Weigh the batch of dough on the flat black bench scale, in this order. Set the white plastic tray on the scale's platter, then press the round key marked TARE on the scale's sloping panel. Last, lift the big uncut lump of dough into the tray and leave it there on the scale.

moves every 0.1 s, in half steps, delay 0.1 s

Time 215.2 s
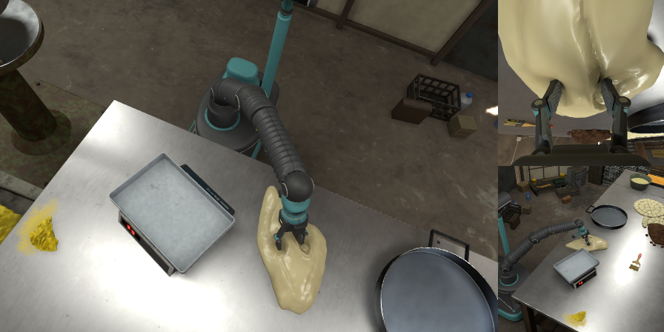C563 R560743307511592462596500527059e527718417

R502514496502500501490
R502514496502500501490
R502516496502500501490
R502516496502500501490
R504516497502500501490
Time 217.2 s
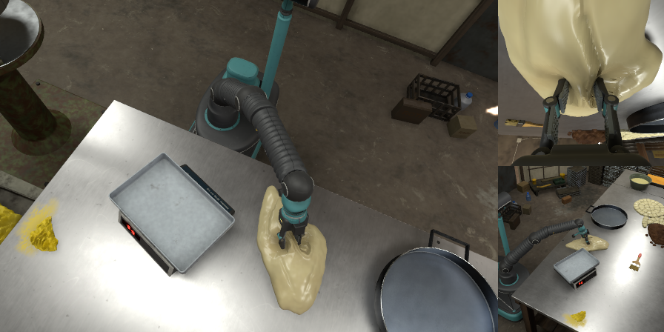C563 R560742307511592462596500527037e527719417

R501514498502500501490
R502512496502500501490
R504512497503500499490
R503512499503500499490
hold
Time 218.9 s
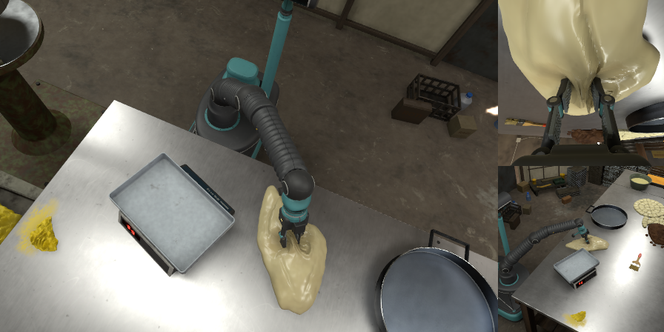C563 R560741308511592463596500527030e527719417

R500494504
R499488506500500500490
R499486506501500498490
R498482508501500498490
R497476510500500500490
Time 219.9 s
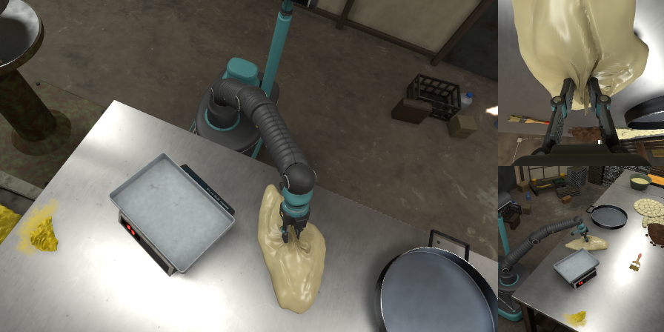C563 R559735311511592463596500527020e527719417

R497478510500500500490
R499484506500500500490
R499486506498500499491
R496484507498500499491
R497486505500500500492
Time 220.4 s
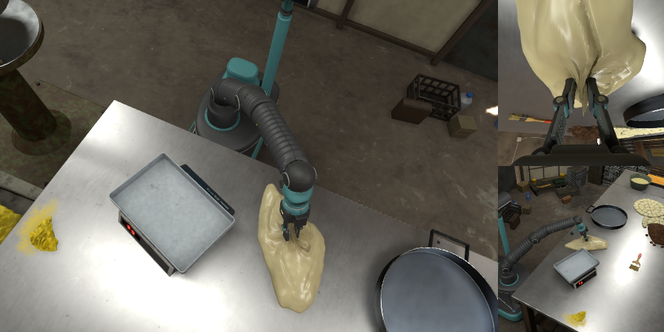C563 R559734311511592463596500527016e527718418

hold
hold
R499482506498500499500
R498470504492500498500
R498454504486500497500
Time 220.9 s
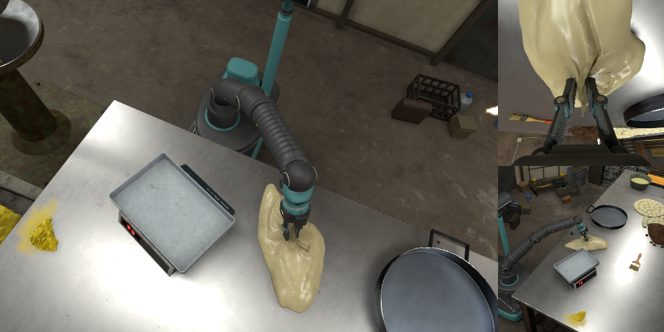C563 R559733311511592463596500527015e527719417

R498430504479500493500
R498410504471500491500
R496384507464500490500
R497392505464500490491
R500422500471500491500
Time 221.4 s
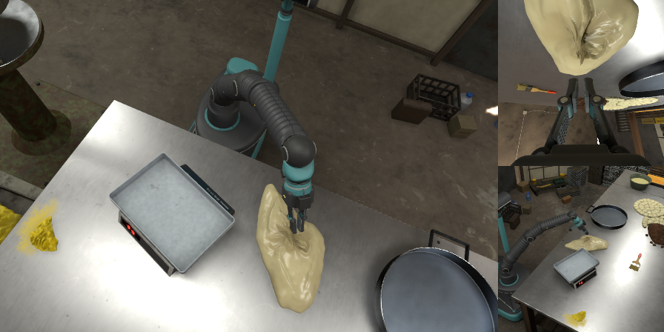C563 R559711311517578440596500527008e524709428

R500460500
hold
R500500500498500499500
hold
hold
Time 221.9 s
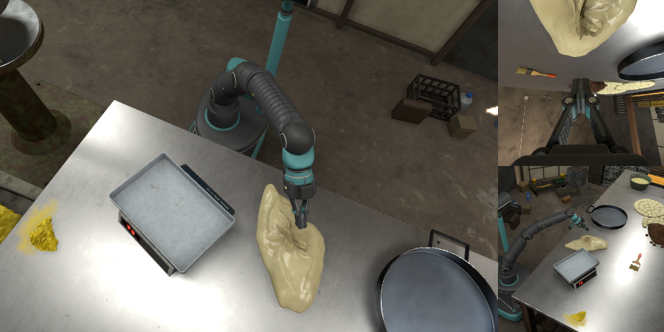C563 R559706311519573435596500527000e523707431

hold
R499514506508500502540
R496530512518500505540
R495544518525500509540
R493550521529500509540
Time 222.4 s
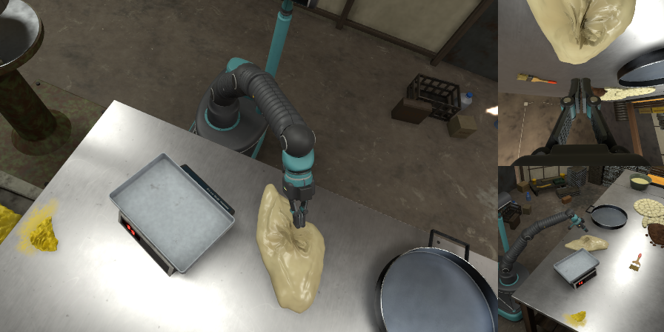C563 R558710313517579441596500527008e523708430

R494546520528500508540
R495536513521500507540
R498520508512500504540
R498508504506500501530
hold
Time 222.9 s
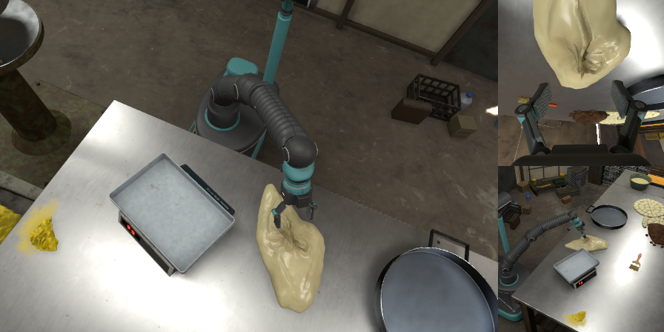C563 R557719317512589456596500527093e525713424

R500500500500500500500
hold
hold
R501522494504500502500
R503546486506500501500
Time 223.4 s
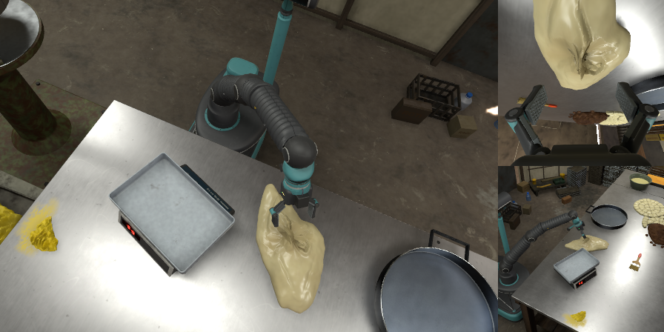C563 R557719317512589457596500527096e525713424

R507566479508500502500
R505570478508500502500
R508568477506500501500
R504558480
R506552480502500501500
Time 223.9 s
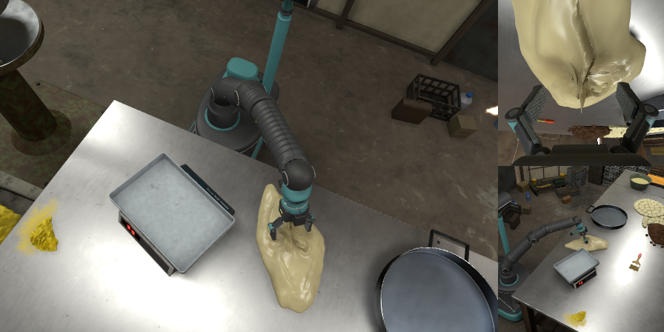C563 R559736311511592462596500527096e526716420

R505546482
R506536485
R503524490
R501528489
R502532488
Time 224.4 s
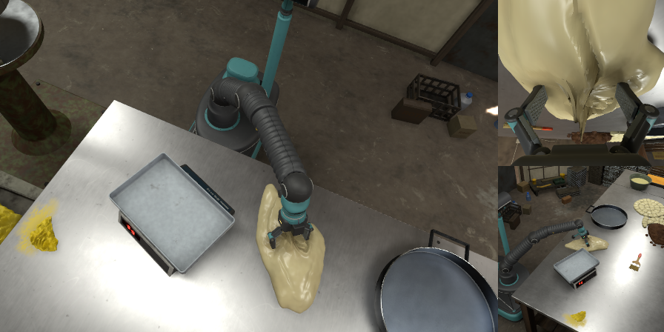C563 R560745308511592463596500527096e527718418

R503538486
R504542484
R504548484
R505552482502500501490
R504548484502500501490
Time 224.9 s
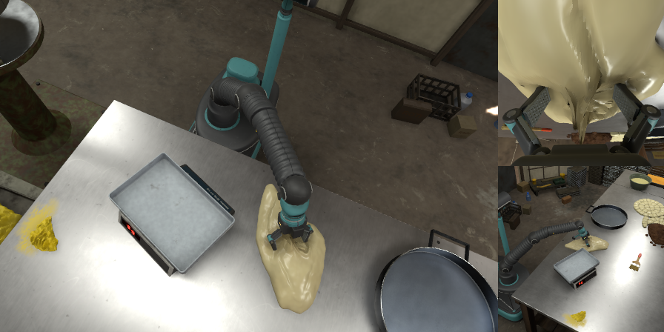C563 R560747307511592462596499527096e527718418

R502544488502500501490
R503538490
R502530492
R501526494
R500520496
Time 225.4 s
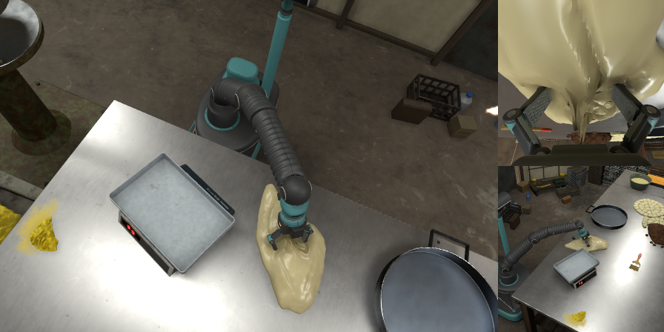C563 R560747307512592462596499527095e527718418

R499518497
R499514497
R499514497
R501514498501500503490
R501512498501500503490
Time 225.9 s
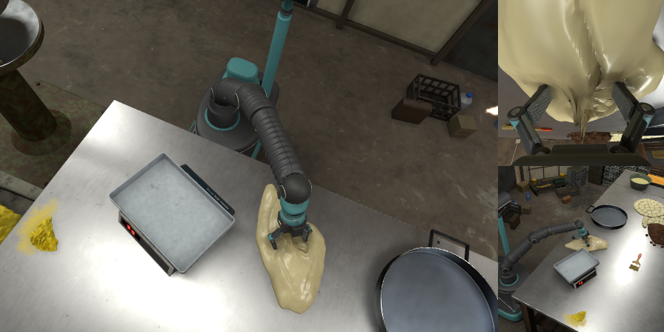C563 R560746307512592462596499527091e527718418

R501512498501500503490
R499510497500500500490
R499512497500500500490
R499512497502500501490
R501512498502500501490
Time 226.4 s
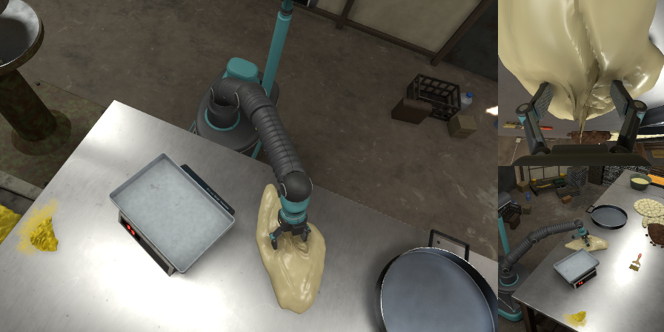C563 R560744308511592462596499527081e527717419

R499512497502500501490
R499512497502500501490
R499512497500500500490
R499512497499500502490
R499512497501500503490
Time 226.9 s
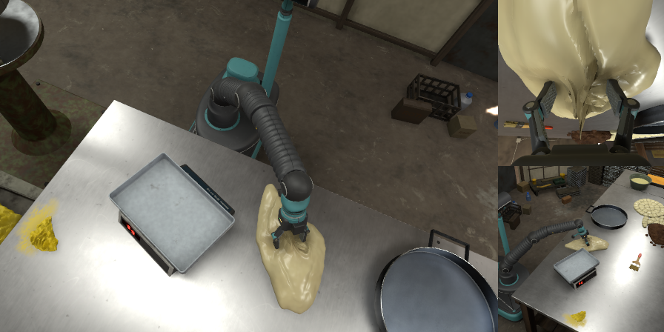C563 R560743308511592462596499527072e527717419

R501512498502500501490
R499512497502500501490
R499512497502500501490
R499512497500500500490
R499512497500500500490
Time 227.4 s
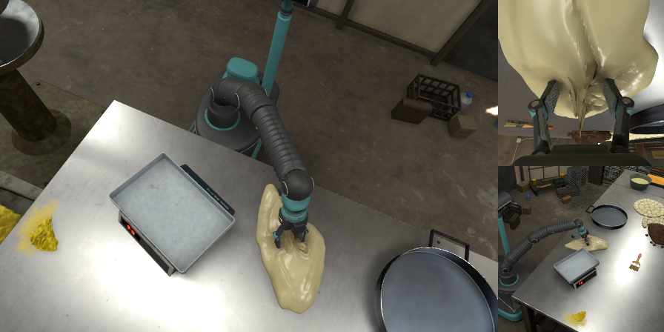C563 R560743308511592462596500527063e527717418

R499512497502500501490
R499512497502500501490
R499512497502500501490
R499512497499500502490
R499512497499500502490
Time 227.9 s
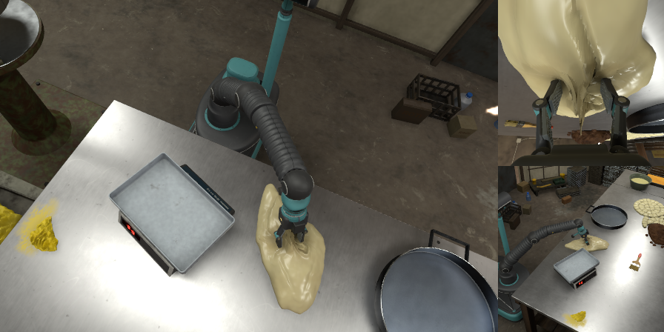C563 R560742309511592462596500527056e527717419

R498512499502500501490
R497512496502500501490
R497510496502500501490
R499512497502500501490
R499512497502500501490
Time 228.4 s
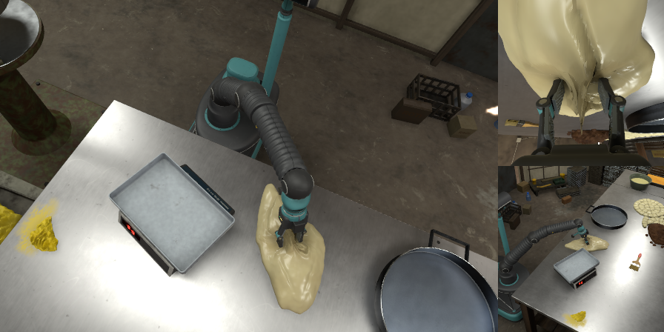C563 R560742309511592462596499527050e527717419

R499512497499500502490
R499514497499500502490
R499514497502500501490
R499514497502500501490
R499514497502500501490
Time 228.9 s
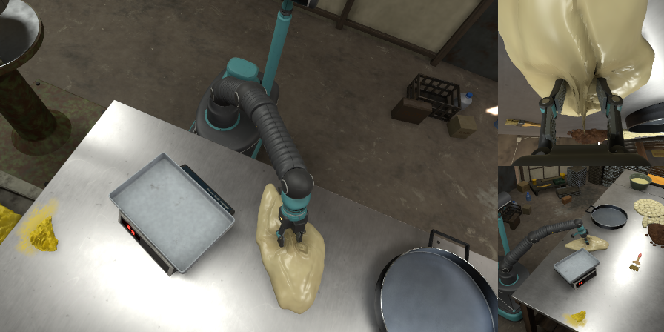C563 R560742309511592462596500527044e527717419

R499514497502500501490
R499514497
R499512497
R499512497501500503490
R499512497
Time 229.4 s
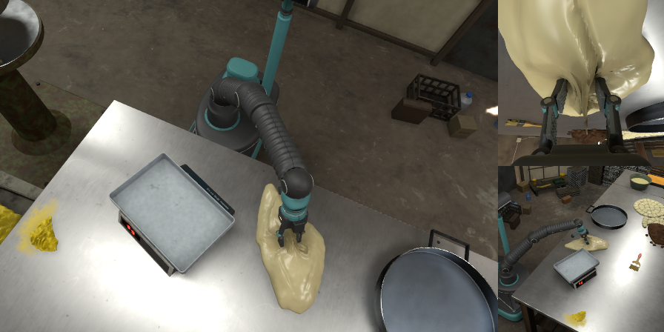C563 R560741309511592462596499527041e527717419

R499510497502500501490
R499510497502500501490
R500510500500500500490
R500510500500500500490
R500508500502500501490
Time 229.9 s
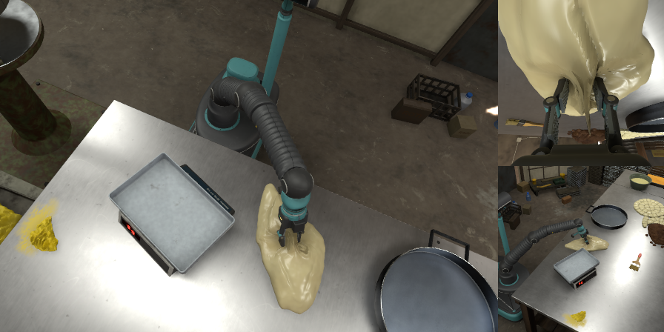C563 R560741309511592462596499527036e527717419

R501508498502500501490
R500508500502500501490
R500508500
R500506500
R500506500500500500490
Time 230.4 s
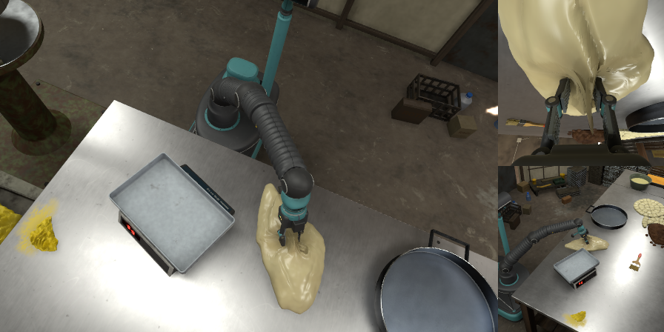C563 R559741309511592463596500527033e527717419

R500504500
R502504501500500500490
R502506501502500501490
R502504501502500501490
R502506501500500500490
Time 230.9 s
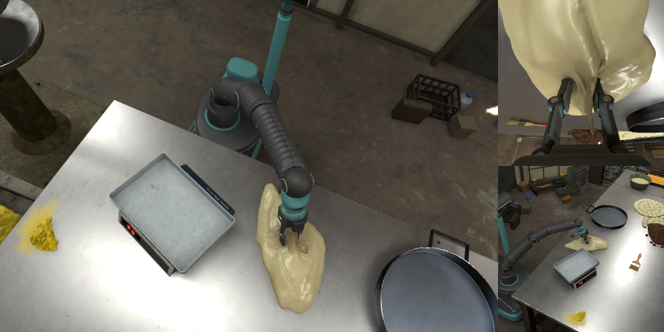C563 R559741309510592463596500527027e527717419

R502506501500500500490
hold
hold
R504502502
R504498502501498503500
R503496504499498506500
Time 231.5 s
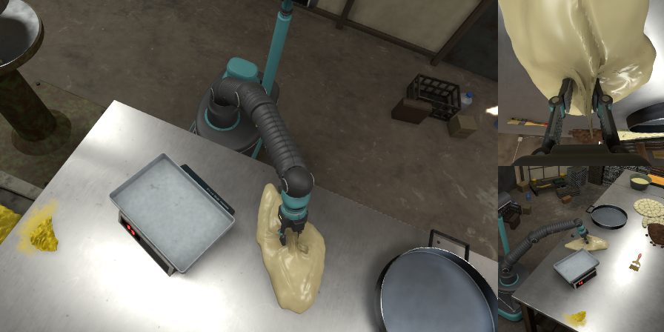C563 R559740309510592462596501527025e527717419

R503492504499500506500
R502488505498500508490
R502486505495500513500
R503478508492500519500
R502472510490500527500
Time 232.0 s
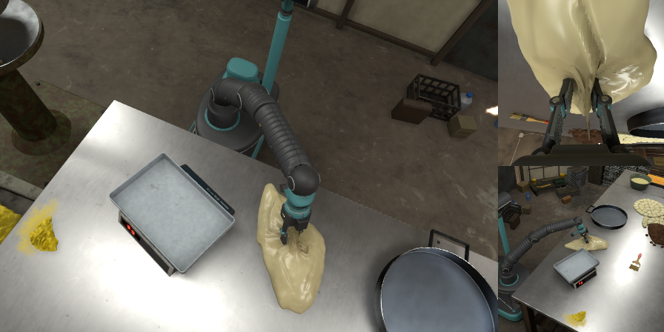C563 R559739310503592461596509527024e529717419

R502466510489500533500
R501462512489500537490
R500458513489498537490
R500452513487498538490
R499442515487500538491
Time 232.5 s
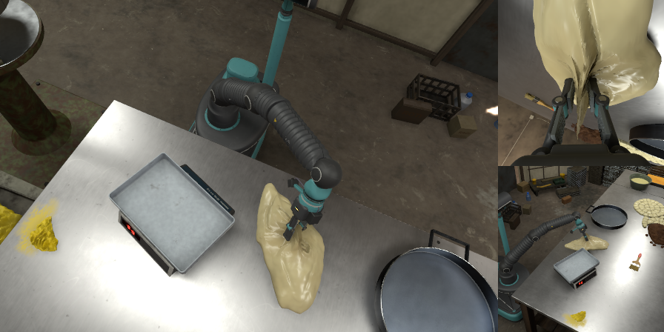C563 R560734311478586454589537526019e536719420

R499438515486498540491
R499440515486498540500
R499440515484498539500
R500434513485496537500
R500424513483494536500
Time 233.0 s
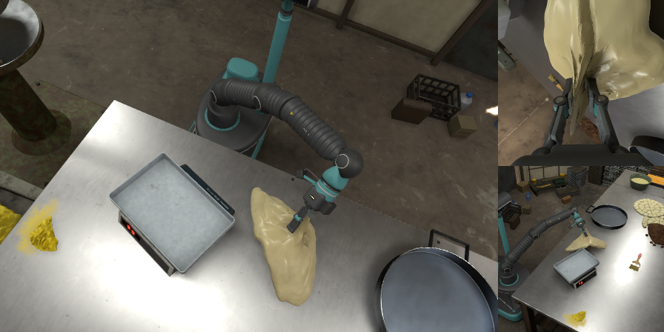C563 R560723314452569445571567521017e543719423

R498416512482490538500
R499410515482488538500
R497402514483486536500
R498396512481484535500
R498388512480482534500
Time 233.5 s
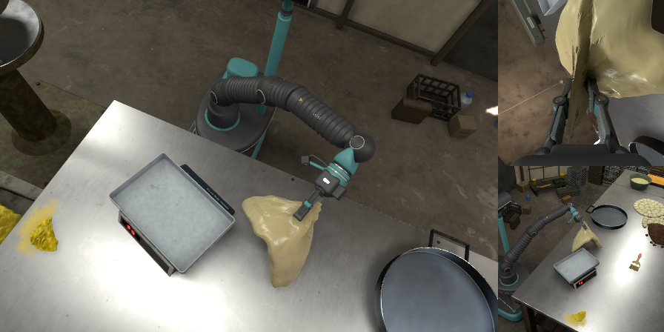C563 R560703316441546433547586519018e545716428

R498380512478480534490
R493376517478480534490
R491376522479480532490
R490380531480480525490
R487382541482480522490
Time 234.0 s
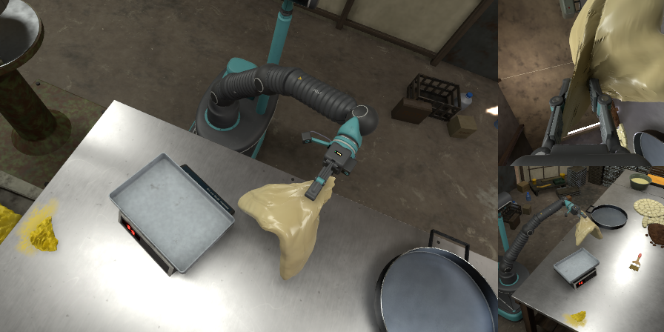C563 R558675320446522419521597513025e542710436

R485384546483480520500
R482386547482482517500
R470392543482482517500
R452400536482482517500
R424424519485486512500
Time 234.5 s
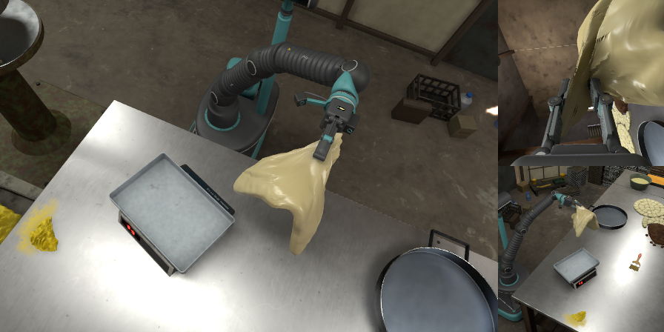C563 R554647331459508409506600506027e534702447

R401454500489488508500
R389478487490490506500
R386486485491492504500
R387490483492492503500
R387488483490492502500
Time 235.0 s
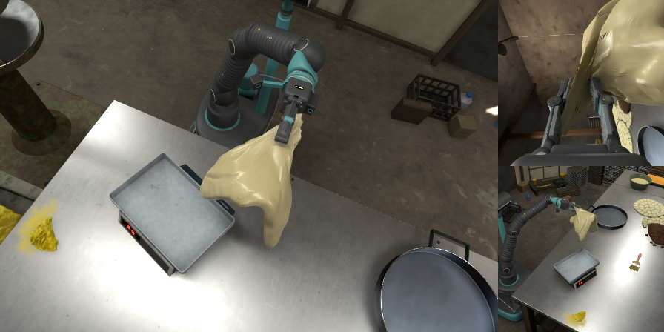C563 R529638331470504405501600504028e518695457

R389486484489492503500
R389486484489490503500
R387486483489490503500
R386486485489492503500
R389490484490494502500
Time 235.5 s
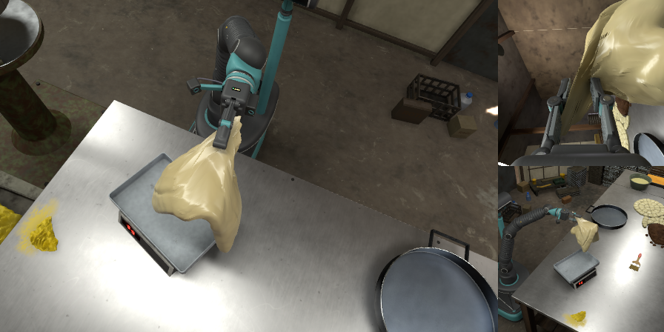C563 R500639326479505402501600505029e508694460

R391496483488494501500
R417520486491494500500
R451546490494494499500
R484562496497494496500
R500568500499496493500
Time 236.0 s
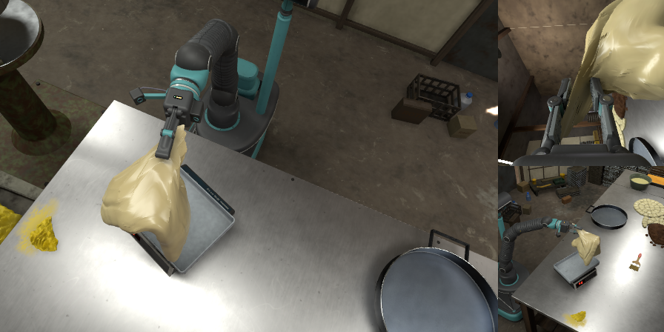C563 R476645322485506401502600506028e501694458

R506564501503496490500
R506556501507494488500
R501550503513494484500
R500550504517494480500
R498548504519494476500
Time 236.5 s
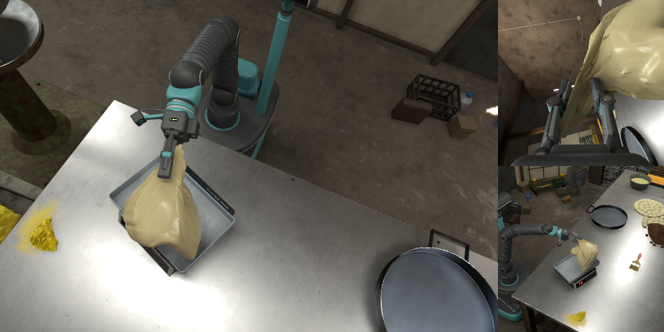C563 R475665322491521403513597519029e502693463

R498546504520494475490
R497546501520492475490
R496546498523492474490
R496548498523494474490
R495552497526494473490
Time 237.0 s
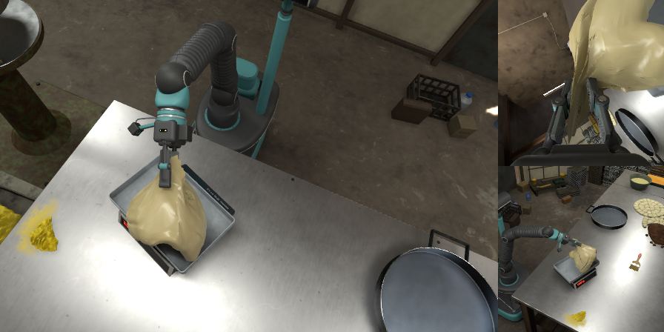C563 R475676323503542409533585541019e498695458

R495550497527494471492
R494550494527494471493
R494546494524494472493
R495546493523494474494
R496540491521494477500
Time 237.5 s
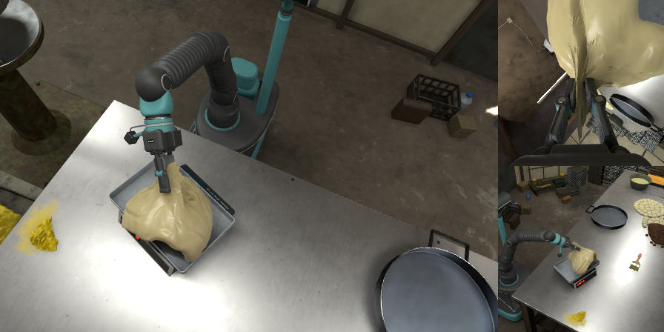C563 R473685324520557420549565559012e493698449

R496534491517496484500
R497528492512498490500
hold
hold
hold
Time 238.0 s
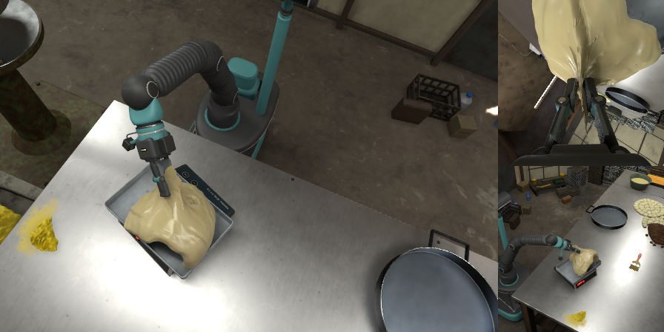C563 R473690323529562427554552566012e489702443

hold
hold
R499508497501500498540
R500514496501500498540
R499514497501500498540
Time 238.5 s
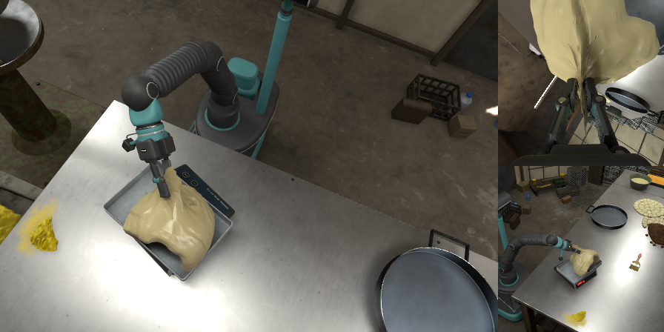C563 R473690323528562427554553566012e489701443

R498510499503500499537
R496504503
R495500504
R491486520
R487470538
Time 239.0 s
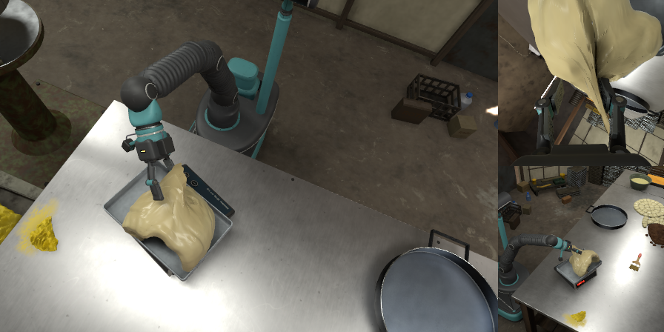C563 R472691324529563428554552566052e489701443

R485458558501502498500
R487456568502504496540
R490466558506514492540
R496480541514522487534
R500486534515528485500
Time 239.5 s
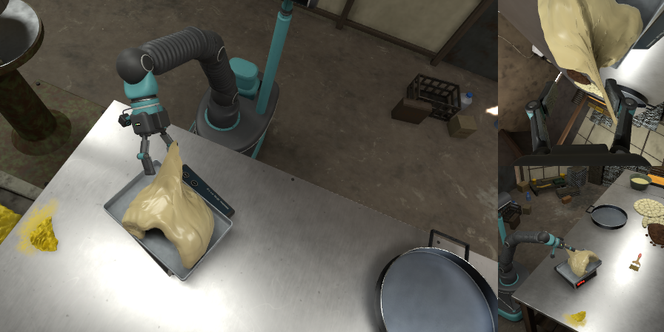C563 R469682337527563427559549564078e490698452

R502488535515530485500
R504490536516528483500
R503494533516528483500
R506492532516528483500
R507492533516528483500
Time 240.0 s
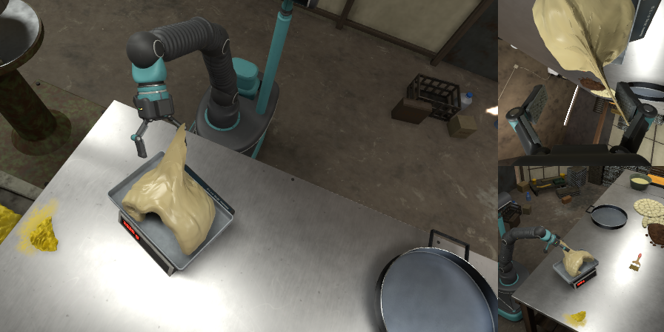C563 R469681345517569430580532551095e493695457

R506496532516530483500
R506494535515530485500
R507494533515528485500
R507494533516528483500
R507494533516528483500
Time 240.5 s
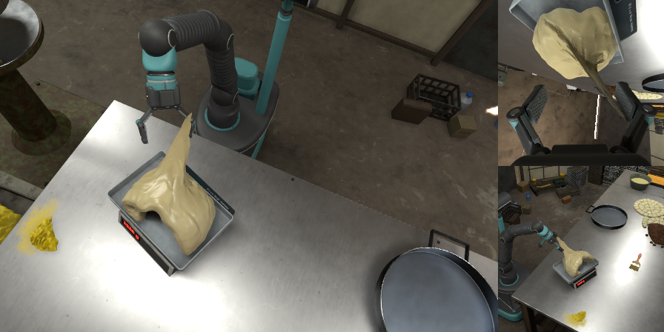C563 R471680353508576435594515530094e496694461

R507494533513526484500
R506494528511520488500
R505494521507514490500
R503498511506508494500
hold
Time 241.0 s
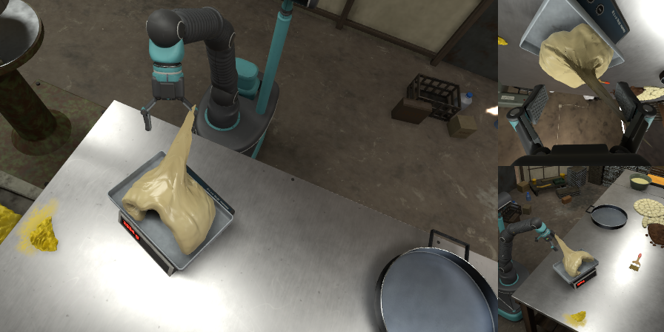C563 R472679360504581442600502509094e497694462

hold
hold
R502496483494504499468
R505494464487510500500
R508496446479516500500
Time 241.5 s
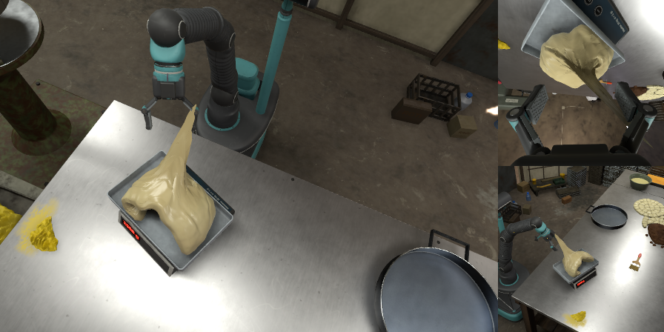C563 R472679359503581442600501506095e498694462

R509494435474522502500
R511494427471524503500
R511496424471524503500
R510496426471524503500
R510498430473524504500
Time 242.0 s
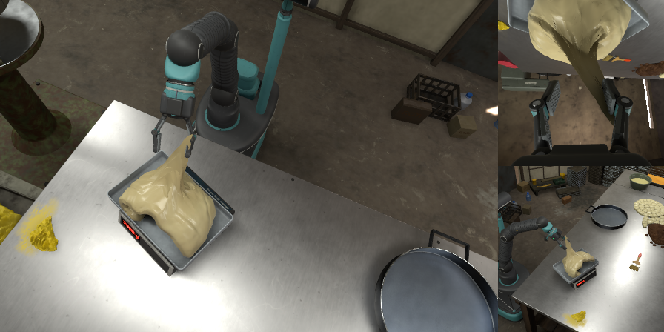C563 R475678340487565425599501484062e501694461

R508498443478520504500
R507498456483514502500
R503498477
hold
R499498502498502499500
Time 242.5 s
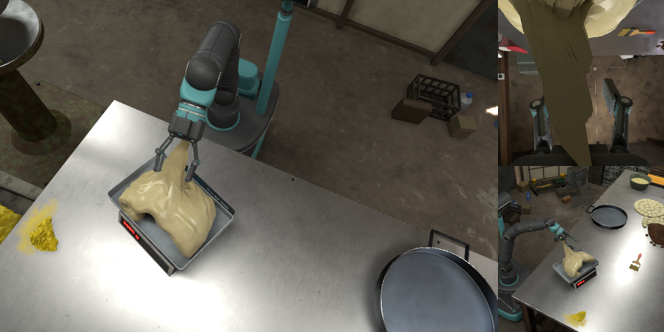C563 R477677329476554419596500471062e503694459

hold
R500500500
hold
hold
hold
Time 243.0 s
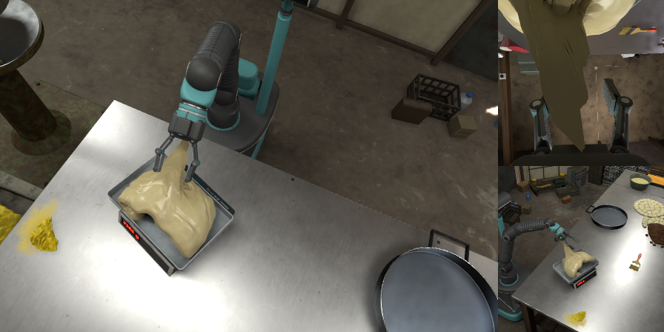C563 R477677329475553419596500470062e503694459

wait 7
R501478503500500500534
R503456508
R506440523
R511432540
R518432559500498500500
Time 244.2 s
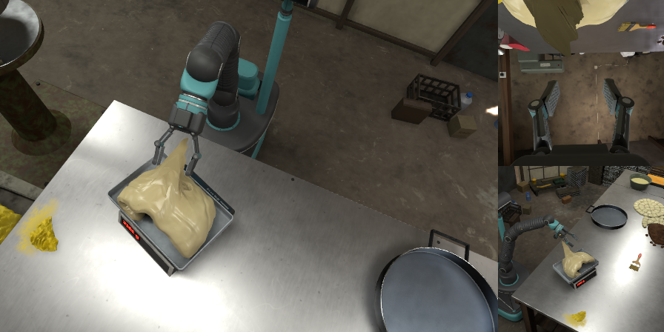C563 R477669331475553419596500471070e503695456

R522440570
R522444575
R522450570500498500500
R518460557
R512470542
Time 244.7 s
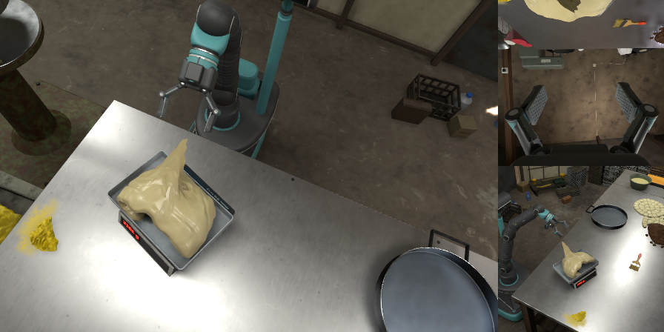C563 R483653349476553418596499472096e504694461

R506486519502500501500
R503494508
hold
hold
hold
